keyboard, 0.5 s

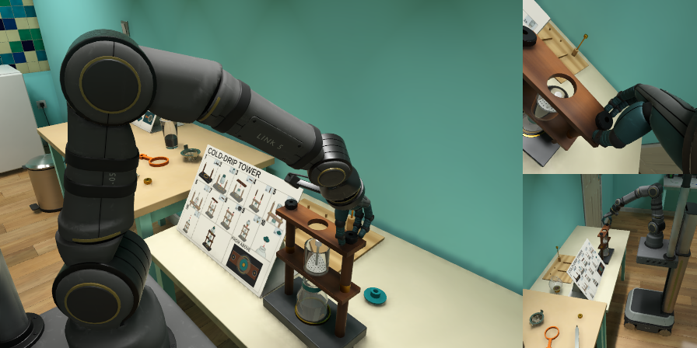R 163 414 584, -1 100 -1, 75 2 67, 35, tips 13 16 104, 18 63 105, 4 63 105. Base. Camera 708, -1 44 90, 100 1 0

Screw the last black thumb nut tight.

> r1 w1 q56
